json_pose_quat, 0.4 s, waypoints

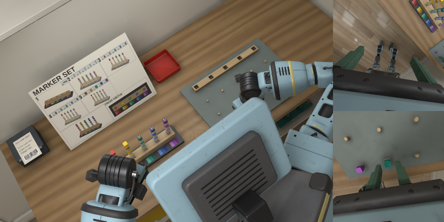R 294 -473 50, 1 0 -100, -50 -87 0, 32. L 423 54 423, 0 0 -100, 0 -100 0, 110. Base. Camera 92 228 1481, 30 -36 -88, -89 -43 -13
{"right": {"position": [0.294, -0.473, 0.050], "rotation": [0.001, 0.966, -0.257, 0.003], "gripper": 0.032}, "left": {"position": [0.423, 0.054, 0.423], "rotation": [0.000, 1.000, 0.000, 0.001], "gripper": 0.110}, "base": [0.000, 0.000, 0.000]}

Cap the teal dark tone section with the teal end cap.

{"right": {"position": [0.296, -0.473, 0.025]}}
